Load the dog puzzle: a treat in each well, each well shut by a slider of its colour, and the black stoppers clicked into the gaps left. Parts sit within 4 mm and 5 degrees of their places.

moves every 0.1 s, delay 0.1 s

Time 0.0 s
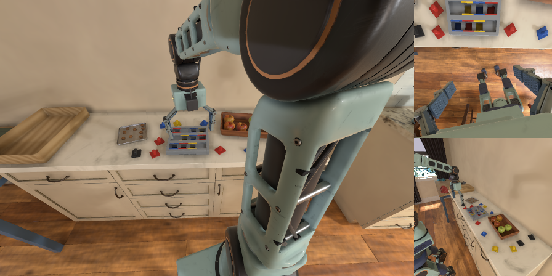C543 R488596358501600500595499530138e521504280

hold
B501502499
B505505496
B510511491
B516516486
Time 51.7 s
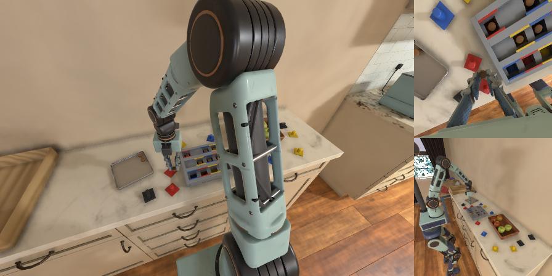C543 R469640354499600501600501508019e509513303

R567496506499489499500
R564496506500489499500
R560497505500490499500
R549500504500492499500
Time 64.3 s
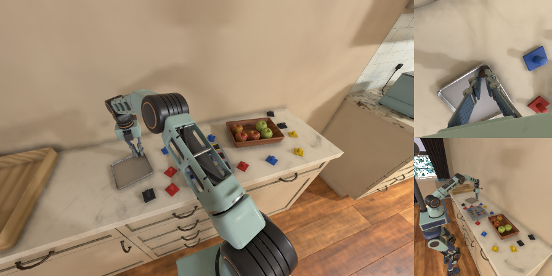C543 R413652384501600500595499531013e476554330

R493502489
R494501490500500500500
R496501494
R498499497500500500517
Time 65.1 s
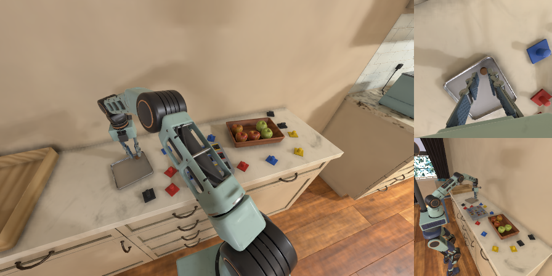C543 R410647380501600500595499531030e475551327

R500493501
hold
R500500500
hold
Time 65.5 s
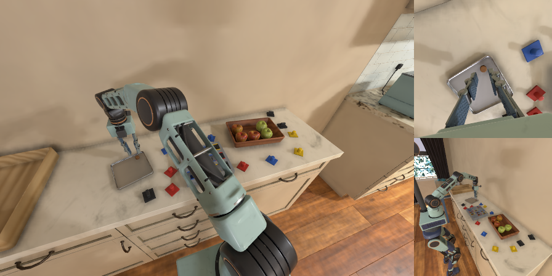C543 R410643380501600500595499531030e475549326

R500502500
R501510501
R501519502
R501521502
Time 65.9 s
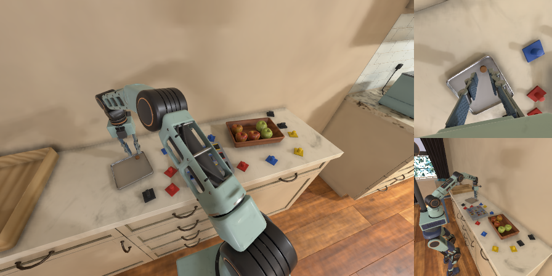C543 R411645380501600500595499531030e475550327

R500518500
R500511500
R500505500500500500484
R500501500
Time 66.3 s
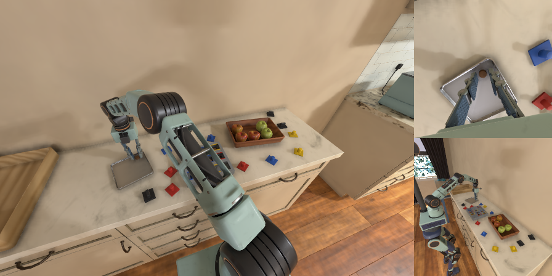C543 R411652381501600500595499531030e474553328

hold
hold
hold
hold
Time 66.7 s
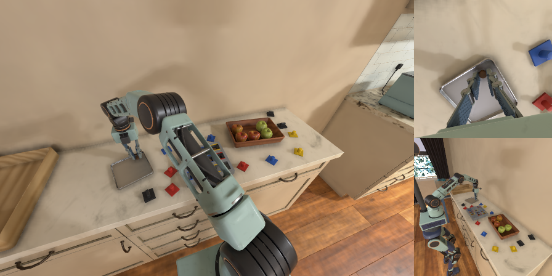C543 R411652381501600500595499531019e474553328

R500498500500500500492
R501490499
R505481498
R519481492
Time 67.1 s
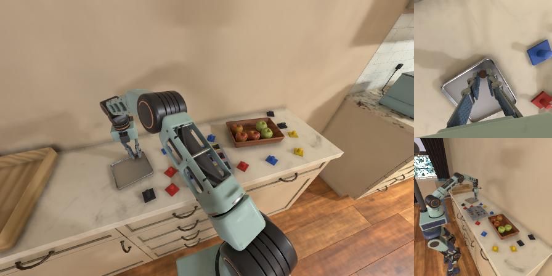C543 R412648380501600500595499531018e476550327

R535486486
R548490482e536458490
R555491478e540459487
R558493477
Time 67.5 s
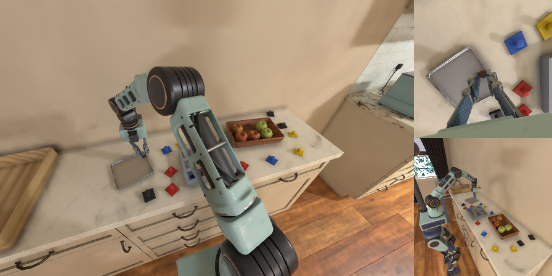C543 R431643373500600501595500531018e490532322

R557493477
R558493477
R559494477
R558494477
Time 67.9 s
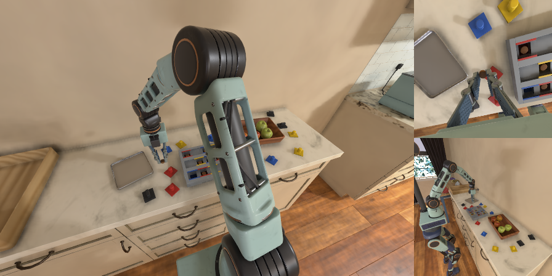C543 R453641363500600501595500531018e502521314

R557494477
R555494478
R550495480
R539499485
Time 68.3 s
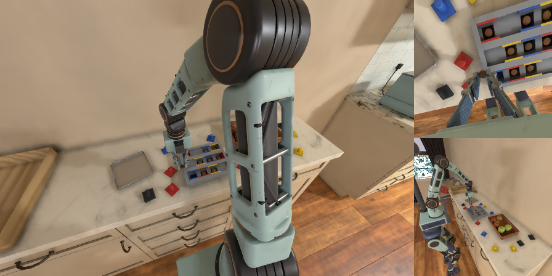C543 R477638353500600501595500531018e514511301

R527504490
R514507495
R504507498
R500504500
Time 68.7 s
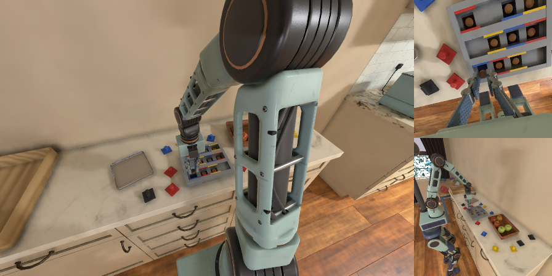C543 R487640349500600500595500531018e519508295

hold
hold
R500507501
R500515501
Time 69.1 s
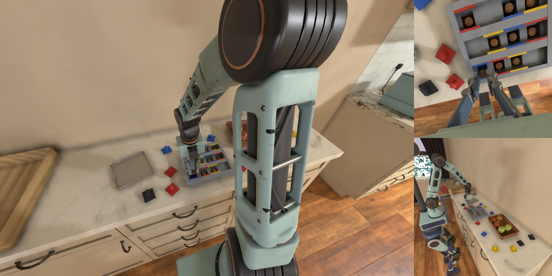C543 R487641349501600500595499531018e518508296

R500517500
R500514500
R500509500
R500505500
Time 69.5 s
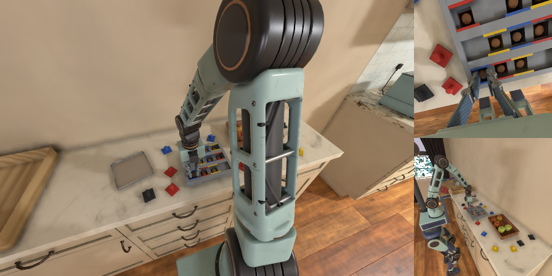C543 R487647350501600500595499531018e517511301

hold
hold
R499500500
hold
R500500500500500500510
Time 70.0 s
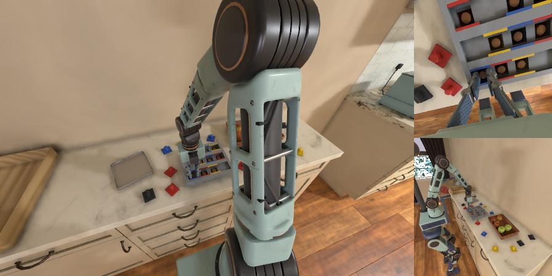C543 R487648349501600500595499531018e517511302

R500500500500500500506
hold
R500500500
R500498500
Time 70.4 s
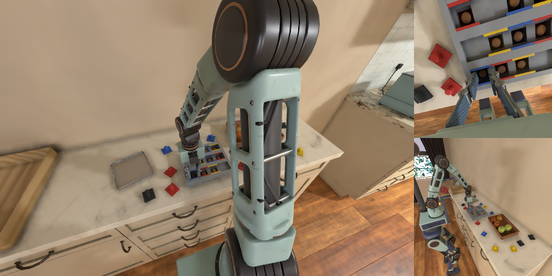C543 R487648349501600500595499531028e517511302

R500488500500501500500
R498478504500503500505
R493478520500511500500
R487485539500521500500
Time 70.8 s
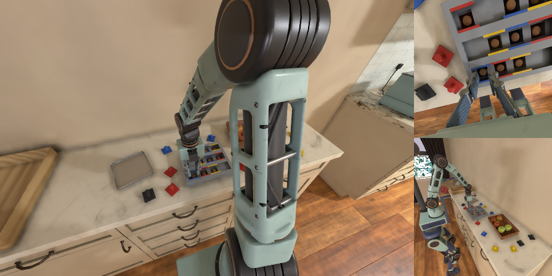C543 R487643350501600500596499529028e518509299

R481493554499529500500
R478495563500535500500
R478495565500537500500
R478495565501536500500
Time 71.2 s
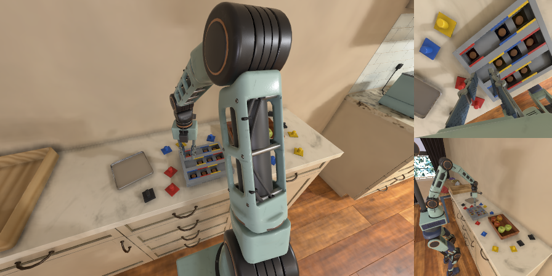C543 R479638372501600499599499488030e512516310

R478496563501535500500e481533536
R479496559501533500500
R484501546502526500500
R489506532502518500500
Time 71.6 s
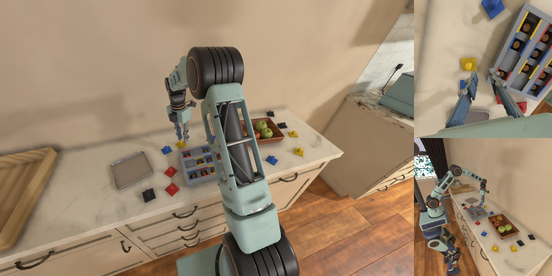C543 R469636401501600498577498436030e501535329

R494509516502509501500
R499510506
hold
R500502500
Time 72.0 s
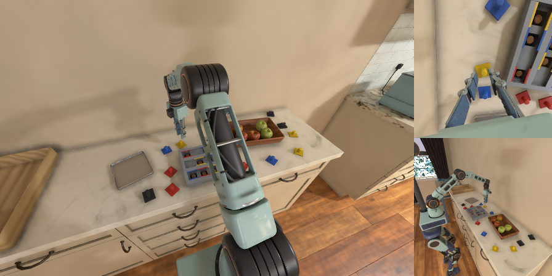C543 R467639408501600500568499427030e499539332

hold
hold
R496510496500501500500
R493520493499502500500
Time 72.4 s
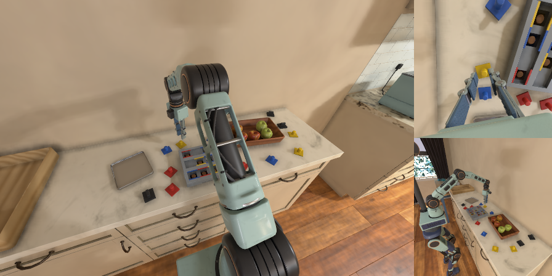C543 R467640408500600500568500427030e499539332

R495525494
R498523499500501500500
R500516500
R500507500501500500480
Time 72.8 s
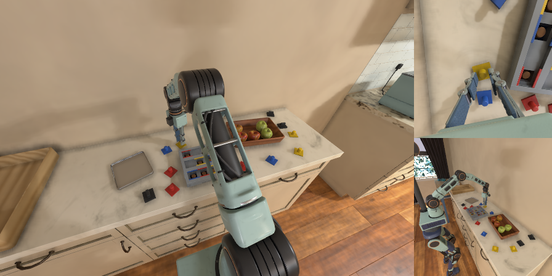C543 R465650406501600499567499425030e497542334

hold
hold
R500500501
hold
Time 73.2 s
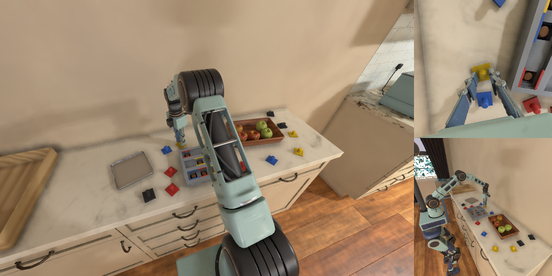C543 R465651406501600500567500426030e497542334

hold
hold
hold
hold
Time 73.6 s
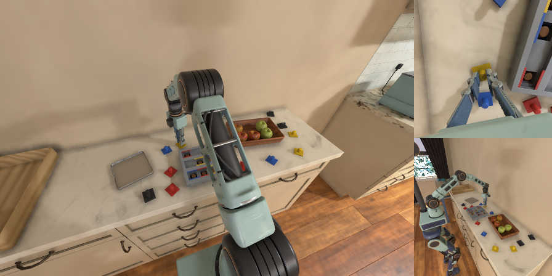C543 R465651406501600500567500426019e497542334

hold
R500498500
R502488499500498500500
R505477496500493500500
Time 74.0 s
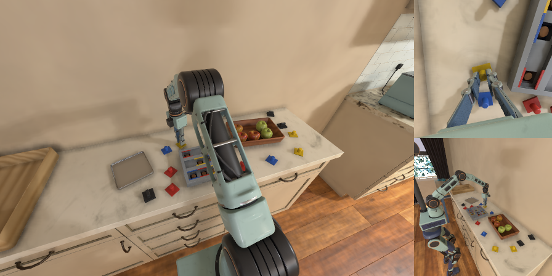C543 R465651406501600500567500426018e497542334

R516470486502478501500
R528470475503463501500
R535474470504455502500
R536481469503452502500
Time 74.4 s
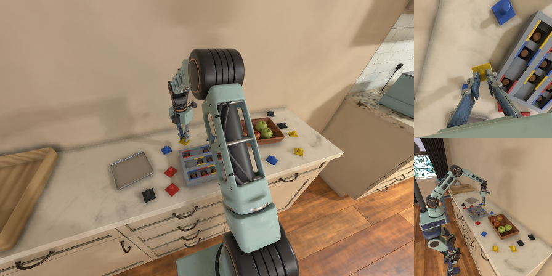C543 R476637397497600505594504467018e509525323

R532487472502455502500
R528490475501461502500
R520498482500472502500
R513506489500482501500
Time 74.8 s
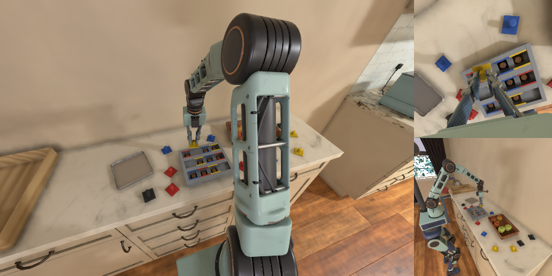C543 R488633386491599505597508523018e522517314

R506509495499491500500
R502507498
R500504500
hold
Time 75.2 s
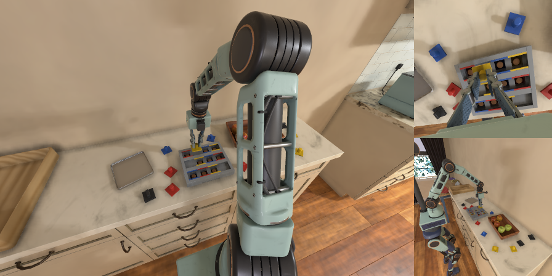C543 R489636384491599503595508531018e524518315

hold
hold
R500506500
R500512500501500500500
R500513500
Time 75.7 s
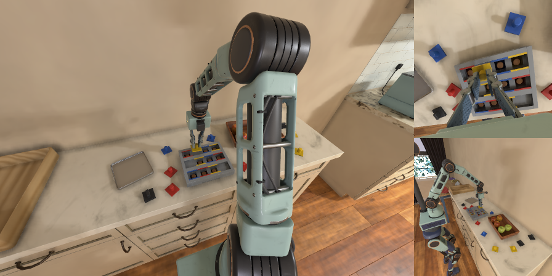C543 R489638385491600504595508531018e524518316

R500510500
R500507499e504502504
R500504499e504502503
R501503500496500499500
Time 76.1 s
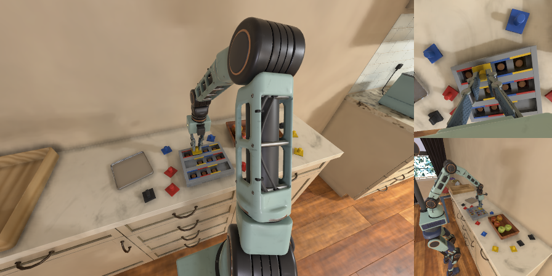C543 R489642384491599504595508531018e524519317

R500503501493500498500
R499504502495500497500
R499504501500500496500
R499505500503500495500
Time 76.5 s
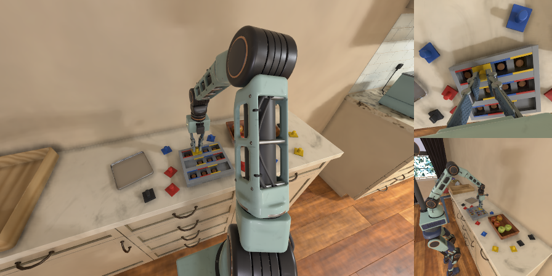C543 R489643385493600497595507530018e523522321

R498506499503500494500
R499504500
R499502500
hold
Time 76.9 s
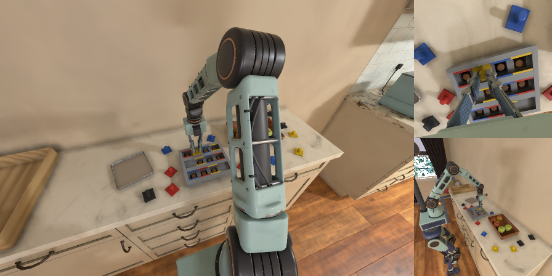C543 R489645385500600501595499530018e519522321

hold
R506501502
R514501505
R523501507
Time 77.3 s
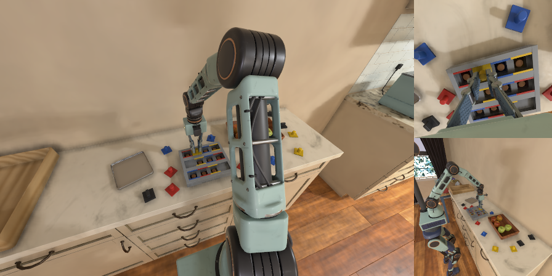C543 R491645385500600501595500530018e521522321

R529501509
R533501511
R535501512
R532501510
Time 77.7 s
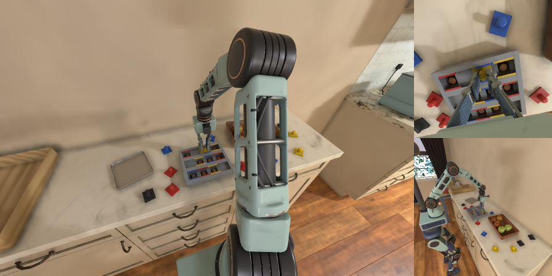C543 R501645389500600500595500530018e525523322

R526501508
R517501505500500499500
R509501503
hold
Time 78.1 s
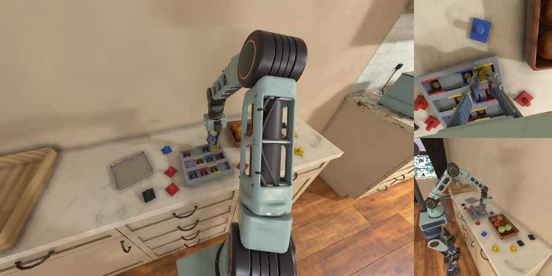C543 R512645392500600500595500530018e529524323

hold
hold
R500501500500500500511
hold
